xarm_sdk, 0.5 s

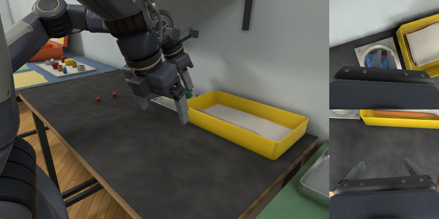R 401 -165 921, 38 3 -92, 9 -100 0, 110. L 664 -24 887, 39 -18 -90, -42 -91 0, 14. Base. Camera 60 -515 1144, 64 65 -41, 71 -71 -1
right.set_servo_cartesian([401.5, -165.0, 920.9, -180.0, -22.4, 5.1])
right.set_gripper_position(848)
left.set_servo_cartesian([664.0, -24.2, 887.4, -179.8, -25.5, -25.1])
left.set_gripper_position(108)
base.move(0.0, 0.0, 0.0)

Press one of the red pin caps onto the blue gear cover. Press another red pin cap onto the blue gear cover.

right.set_servo_cartesian([401.8, -165.0, 920.8, -180.0, -22.3, 5.1])
left.set_servo_cartesian([664.4, -24.5, 877.1, -179.7, -25.3, -25.1])
left.set_gripper_position(2)
